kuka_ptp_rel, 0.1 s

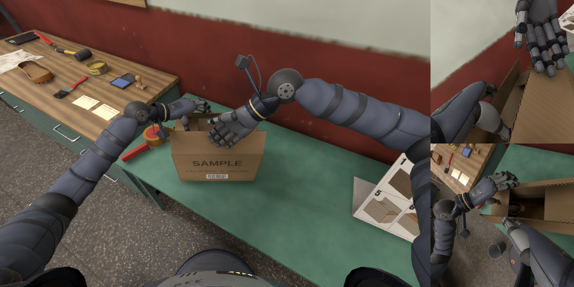R joints 76 42 -75 113 102 -63 96, 408 15 1101, -58 73 -37, 64 12 -76, 27, tips 56 104 75, 26 141 100, 4 151 105, -17 142 101, -40 123 85. L joints 36 32 -36 98 69 -48 -23, 591 64 999, 27 -38 -89, -51 72 -46, 96, tips 15 15 120, 20 -103 125, 4 -107 125, -12 -107 121, -28 -105 102. Torso joints 756. Base. Head 0 52. Camera 124 -1 1461, 62 0 -79, 0 -100 0

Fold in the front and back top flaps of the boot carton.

R: PTP_REL {A1 -0.11, A2 0.13, A3 0.05, A4 -0.11, A5 0.10, A6 0.00, A7 -0.29}
R: GRIP(32.6)
R: SET_index({index_x -0.1, index_y -1.4, index_z 1.3})
R: SET_middle({middle_x 0.4, middle_y 0.6, middle_z -1.3})
L: PTP_REL {A1 4.52, A2 -1.18, A3 -2.54, A4 -0.62, A5 -2.60, A6 -6.71, A7 4.63}
